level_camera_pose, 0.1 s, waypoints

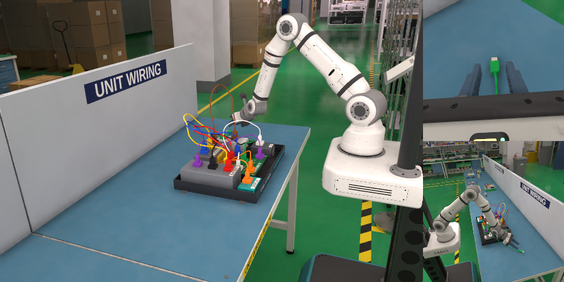R 87 572 1671, -43 57 70, 85 0 52, 38. Base. Camera 636, -1 37 93, 100 4 0
R522643668457557570585500552038 B500500500

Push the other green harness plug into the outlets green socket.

R521645669457557570585500552037
